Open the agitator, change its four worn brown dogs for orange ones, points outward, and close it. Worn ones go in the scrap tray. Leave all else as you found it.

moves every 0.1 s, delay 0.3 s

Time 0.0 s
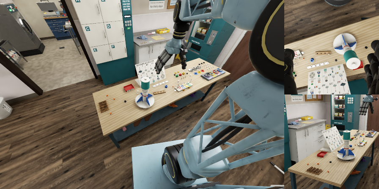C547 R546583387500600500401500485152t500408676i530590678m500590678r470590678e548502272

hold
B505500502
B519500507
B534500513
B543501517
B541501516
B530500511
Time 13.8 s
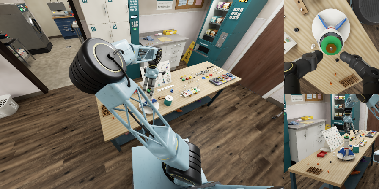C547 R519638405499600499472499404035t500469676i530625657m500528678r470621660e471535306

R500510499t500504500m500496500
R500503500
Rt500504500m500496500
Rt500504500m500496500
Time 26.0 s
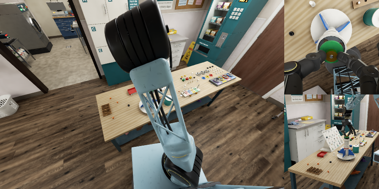C547 R519647405501600500600499494020t500477676i530600674m500520677r470596676e499519308

R501501502500452500500
R501500502500453500500
R501500502500454500500
R501500502501454500500e513497501
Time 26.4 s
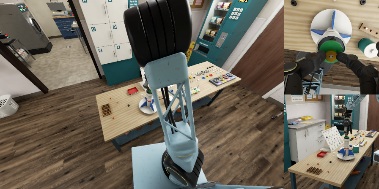C547 R519647406501600500580499560020t500476676i530599675m500520677r470595677e508515308

R501501501501454500500
R501501501500454500500i500499500m500481492
R501501501500455500500
R500501501500455500500
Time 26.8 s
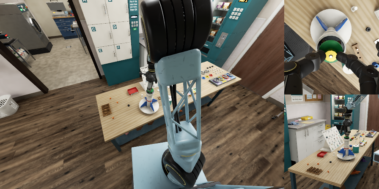C547 R519646406500600501523499597020t500476676i530599675m500519677r470595677e515513309

R500500501500455500500i500497501
R501501501500456500500
R501501501500456500500
R500501501500456500500
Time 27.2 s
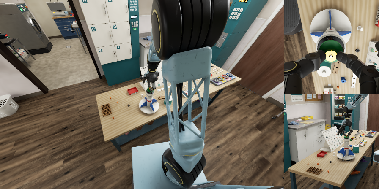C547 R518646406500600501465499594020t500476676i530597675m500519677r470595677e521512310

R500501500500456500500e507499502
R501501500500456501500
R501501500500456500500
R501501500500456500500
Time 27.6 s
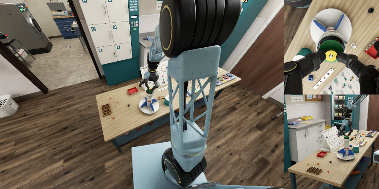C547 R518646406500600501411499545020t500476676i530595676m500519677r470595677e526511310

R500501500500456500500
R501501500499457500500
R501501500499457500500
R501501500500456500500
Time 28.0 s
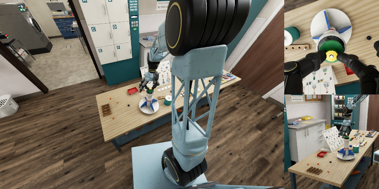C547 R518646406499600500402499482020t500477676i530595676m500520677r470595677e530511311

R501501499500456500500e505500501
R501501499500456500500t500512495m500481493
R501501499499456500500t500506498m500491497
R502501499500456500500t500499500m500500501
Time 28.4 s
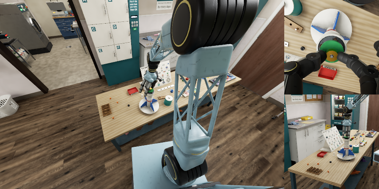C547 R518646406499600500433500426020t500477675i530595676m500521678r470595677e534511312

R501501500500463500500m500501500
R501500499500480500500t500499500
R500501500500494500500t500499500m500500499
Rt500498500m500501500
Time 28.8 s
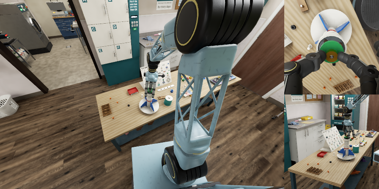C547 R519646405500600500491499400022t500476676i530595676m500522678r470595677e536511312

Rt500495500i500505497m500504500r500505497
Rt500495500i500516491m500505500r500517491
Ri500520488r500519489
Ri500519488m500502500r500517489
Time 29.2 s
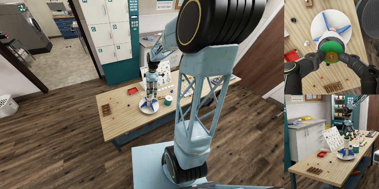C547 R519647405500600499502499400025t500475676i530595676m500523678r470595677e537511313

R499500499i500512492r500511491
Ri500509494r500511491
R500500500i500507495
hold
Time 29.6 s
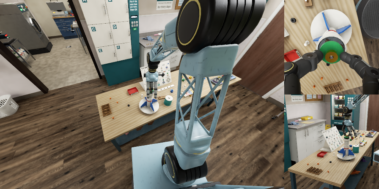C547 R519647405500600499501499400034t500470676i530616664m500528678r470615665e537511313

R500500500500501500500i500502498r500502498
R499500500500514500500
R499501500500532500500i500502498r500501499
R499501500500542500500i500503497
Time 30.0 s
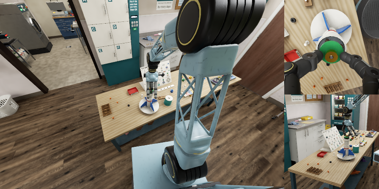C547 R519647405500600499501499400034t500470676i530624658m500528678r470623658e537511313

R500500500500544500500e489500499
R499500500500544500500
R499500500500544500500i500504496
R500500501500544500500
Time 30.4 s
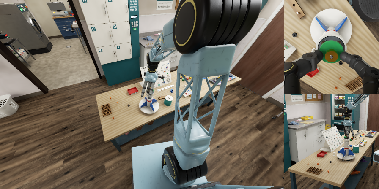C547 R518647405500600500456499410034t500470676i530622659m500528678r470625657e536511312

R501499501500544500500
R500500500500543500500
R500500500500543500500
R500500500500544500500
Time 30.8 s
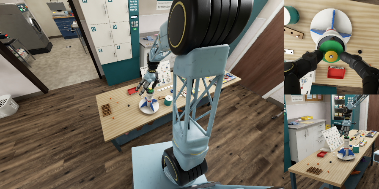C547 R518647406499600500410499456034t500470676i530622659m500528678r470625657e531511312

R500500501500544500500e489502498
R500500501500544500500
R500499500500544500500
R501499500500544500500
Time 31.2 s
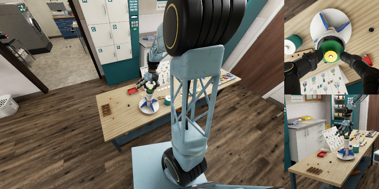C547 R518647406499600500402499519034t500470676i530622659m500528678r470625657e528511311

R501500500500543500500
R500500500500543500500e487502499
R500500500500544500500
R500500500500545500500
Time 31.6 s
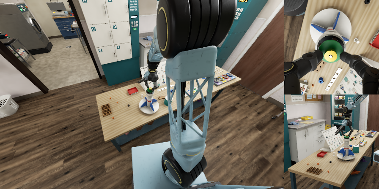C547 R518647406500600501434499575034t500470676i530622659m500528678r470625657e524512310

R501500500500546500500
R501500500500546500500
R500500500500546500500e484504498
R500500500500546500500
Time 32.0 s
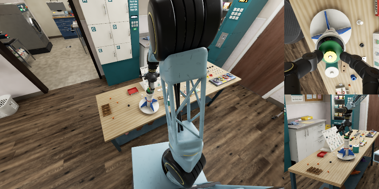C547 R518647406500600501494499600034t500470676i530622659m500528678r470625657e519513310

R500500500500545500500
R501500500500546500500
R501500499500547500500e480506498
R500500499500548500500
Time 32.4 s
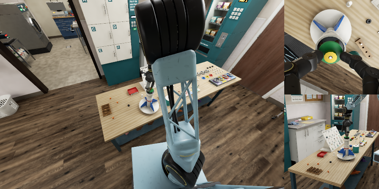C547 R519647406500600501558499581034t500470676i530622659m500528678r470625657e513514309

R499500499500548500500
R500500500500548500500
R500500500499547500500
R500500499499548500500e472513500
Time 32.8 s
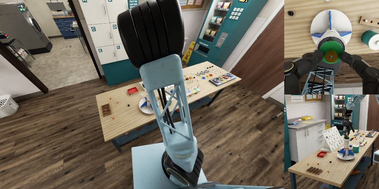C547 R519647406500600501597499524034t500470676i530622659m500528678r470625657e505516308

R500500500500549500500
R499500500500550500500
R499500499500550500500
R499500500500550500500
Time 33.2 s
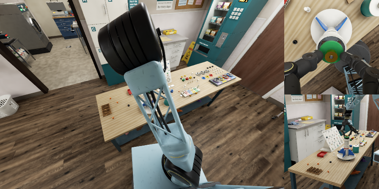C547 R519647405500600499589499455034t500470676i530622659m500528678r470625657e495520308

R499500500499550500500e467522503
R500500500499549500500t500502500i500503498m500498500
R499500500499548500500t500505500m500495500
R500500500500545500500
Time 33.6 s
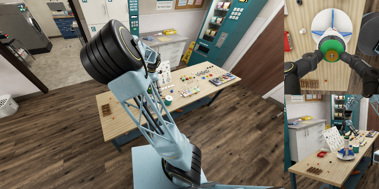C547 R518647405500600500535500406034t500470676i530622659m500528678r470625657e483527308

R500500501500528500500t500505500m500495500
Rt500505500m500495500
R501500500500501500500t500505500m500495500
Rt500502499m500496498
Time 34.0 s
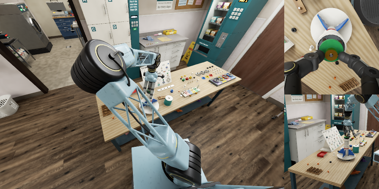C547 R518647405500600499468499405026t500474676i530624657m500524678r470625657e470537309

Rt500507497i500495505m500488495r500495505
Rt500512495i500493506m500480492r500493506
Rt500514495i500493506m500479492r500493506
Ri500490508m500479492r500492506
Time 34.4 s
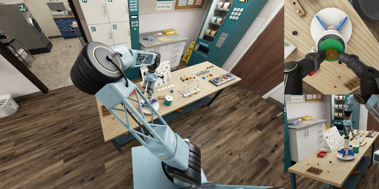C547 R518647405500600499465499406023t500476676i530624657m500522678r470625657e469538309

R501499500500489500500i500493505r500492506
R502500500500470500500i500495503r500492506e515486498
R502499499500457500500i500497502r500492505
R502500500500451500500r500492505
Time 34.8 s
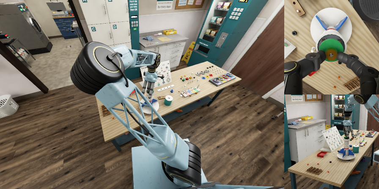C547 R518647405500600499467499406020t500477675i530613667m500520677r470616664e469538309

R502500500500449500500r500492505
R502500501501449500500r500492505
R502500501501450500500
R502500501501450500500
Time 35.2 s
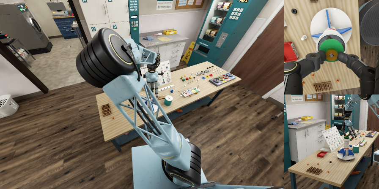C547 R518647405500600499529499404020t500477675i530605672m500521678r470606671e478531309

R502500502500449500500e527486500
R501500502500450500500
R501500502500451500500
R501499502501452500500
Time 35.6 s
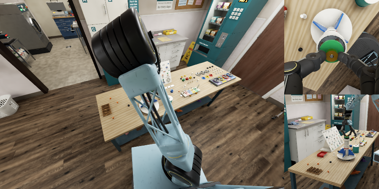C547 R519647405501600499586499449020t500477675i530606672m500521677r470600675e492522308

R501500503501452500500
R500500503501452500500
R500500503500452500500
R500500502500452500500e516495502
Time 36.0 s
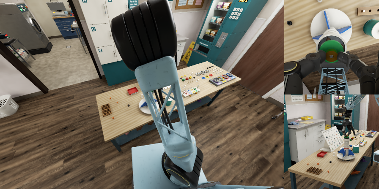C547 R519647405501600500598499519020t500477675i530606672m500520677r470599675e502517308

R500500502500453500500
R499500502500453501500
R499500502500453501500
R499500502501454500500
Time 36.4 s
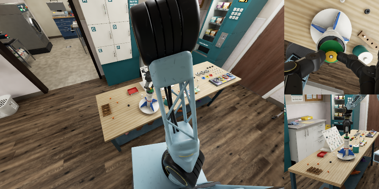C547 R519647406501600500563499578020t500476676i530606672m500520677r470599675e511515309

R499500502501454500500
R499500501500454500500
R499500501500454500500e509499502
R498500501500455500500
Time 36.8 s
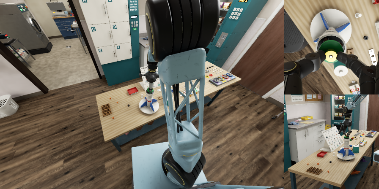C547 R519647406500600501500499600020t500476676i530606672m500519677r470599675e518513309

R498500501500456500500
R499501501500456501500
R499500500500455501500
R499500500500455500500
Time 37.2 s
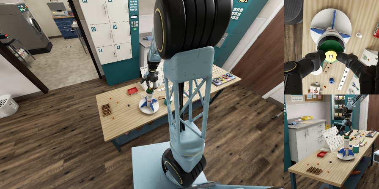C547 R518647406500600501438499578020t500476676i530606672m500519677r470599675e522512310

R499501500500456500500
R499500499500456500500
R499500499500456500500
R500501499500456500500e505500502
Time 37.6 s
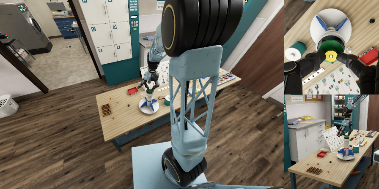C547 R518647406499600500403499524020t500476676i530606672m500519677r470599675e527511311

R500500500500456500500
R500500499500456500500
R501501499500456500500
R501501500500456500500
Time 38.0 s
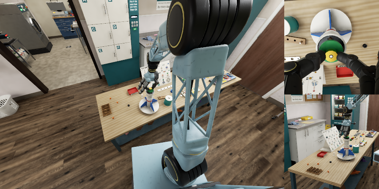C547 R518647406499600500408499460020t500476676i530606672m500519677r470599675e531511311

R501500500499457500500t500510496i500502499m500486495
R501500500499456500500t500503499i500501500m500496499
R501501500500457500500t500499500m500499500
R501501500500469501500m500500499
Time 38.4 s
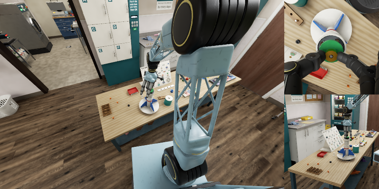C547 R518647405500600500452500412020t500476675i530606672m500520677r470599675e534511312

R501501500500486500500t500499500m500500499
R500500500t500499500m500500499
Rt500496500m500502500
Rt500495500m500504500
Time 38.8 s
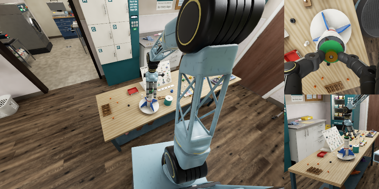C547 R518647405500600499499499400023t500475676i530606672m500521678r470599675e537511313

hold
R500500500500506501500t500498500i500508494m500503500r500510494
R500500500500522500500i500507495r500518489
R499500500500537500500i500514490r500518487e490500498
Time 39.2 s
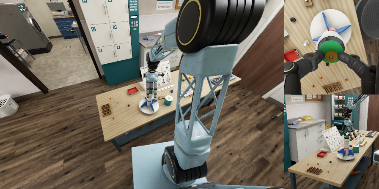C547 R518647405500600499502499400030t500471676i530605672m500524677r470599675e537511313

R498500500500543500500i500512491m500501500r500515489
R499500500500544500500r500510492
R501500500500544500500
R500500500500544500500i500505496r500502498
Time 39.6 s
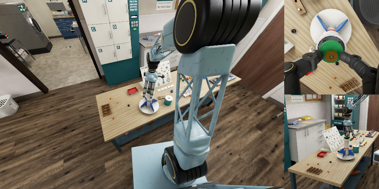C547 R518647405499600499465499406033t500470676i530612667m500526678r470616664e536511312

R499500500500543500500i500505496r500501499
R500500501500543500500i500505496r500502498
R500500501500544500500i500505495
R500499500500544500500i500505496e488501498
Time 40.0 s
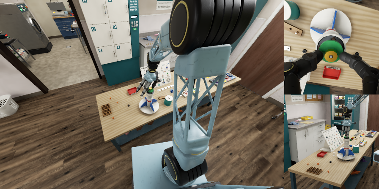C547 R518647405499600500415499447034t500470676i530618663m500527678r470622659e533511312

R500500500500544500500r500503497
R500500500500544500500
R501500501499543500500i500504496r500504497
R500499501499543500500
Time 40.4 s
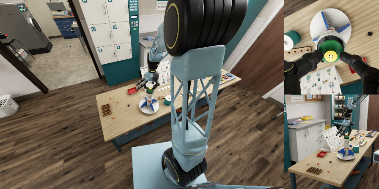C547 R518647406499600500400499509034t500470676i530621660m500527678r470622659e529511311

R500500500500544500500r500502498
R500500500500544500500i500504496
R501500500500544500500
R501500500500544500500e486503498
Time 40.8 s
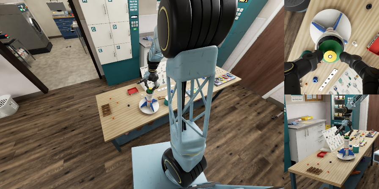C547 R518647406499600500426499567034t500470676i530622660m500527678r470624657e525512311

R500500500500545500500
R500499500500546500500
R501500500500546500500
R501500500500545500500
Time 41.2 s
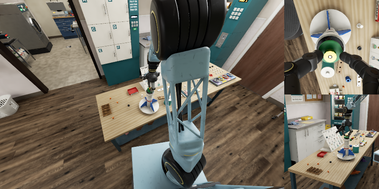C547 R518647406499600501483499598034t500470676i530622660m500527678r470625657e520512310

R500500500500545500500
R500500500499546500500e481505499
R500500499499546500500
R500500499500546499500
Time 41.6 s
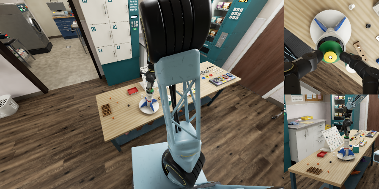C547 R519647406500600501548499588034t500470676i530622660m500527678r470625657e515513309

R500500500500546499500
R500500500500547500500
R500500500500547500500e476509499
R500500499500548500500
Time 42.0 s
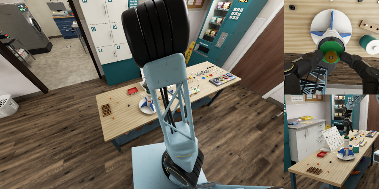C547 R519647406501600500589499545034t500470676i530622660m500527678r470624657e507516308

R499500499500548500500
R500500499500549500500
R500500500500550500500e470517500
R499500500499550500500
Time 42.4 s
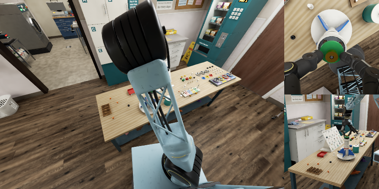C547 R519647406501600500595499467034t500470676i530622660m500527678r470624657e498519308

R499500500499550500500
R500500500500550500500
R500500500500549500500t500503500i500503497m500498500
R499500500500549500500t500505500m500496500e468525504
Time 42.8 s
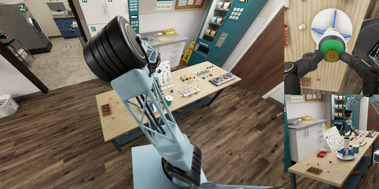C547 R519646405500600499548499412034t500470676i530622660m500527678r470624657e486526308

R499500500500540500500
R499501500500521500500t500505500m500496500
Rt500505500m500496500
R502500500t500499500m500496500
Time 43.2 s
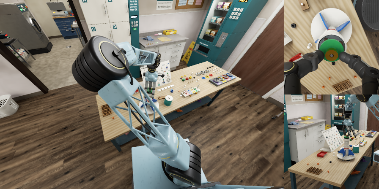C547 R518647405500600500477500403028t500473676i530621660m500525678r470624657e473535308

Rt500501500m500499500
Rt500506498i500502498m500492497r500497503
Rt500512496i500498502m500485494r500493506
Rt500514495i500494505m500482493r500493506
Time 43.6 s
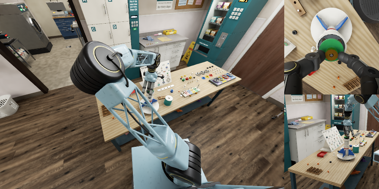C547 R518647405500600499467499406024t500475676i530621660m500522678r470624657e469538309

R501500500500498500500i500492506m500482493r500492506
R501499500500482500500t500514495i500492506m500480492r500492506
R501499499500463500500i500494504r500492506
R502499499500452500500i500494504r500492505
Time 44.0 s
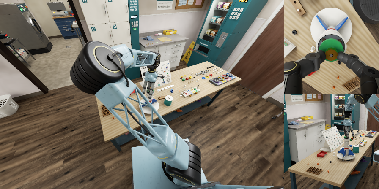C547 R518647405500600499467499405021t500477675i530617664m500521677r470618662e469538309

R502499500500450500500i500495503r500492505
R502500501500450500500i500494503r500493505
R502500501501449500500i500495503r500492504
R502499502501449500500i500495503r500495502e529484499
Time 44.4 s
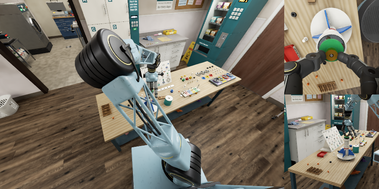C547 R518647405500600499521499402020t500477675i530609670m500521677r470608669e477531308

R502499502501450500500i500494503m500479492r500500499
R502500503500451500500i500497502r500497501
R501499502500451500500i500498501r500494503
R501500502501452500500i500498501
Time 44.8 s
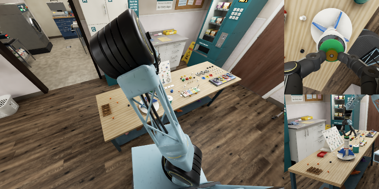C547 R518647405501600499582499443020t500478675i530602673m500521677r470600674e490523308

R501500502501452500500i500499500
R501500502500452500500
R500500503500452500500i500499500e518494502
R500500503500452500500
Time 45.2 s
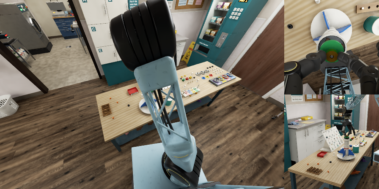C547 R519646405501600500600499502020t500478675i530599675m500521677r470597676e502517308

R500500503501453501500i500497501
R499500503500454501500
R499500502500454500500
R499500502500454500500
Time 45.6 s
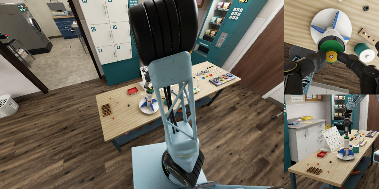C547 R519646406501600500568499573020t500477675i530597675m500520677r470595676e510515309

R499500502501454501500i500499500m500482493e511498502
R498500502500454501500
R498500501500454500500
R498501501500455500500
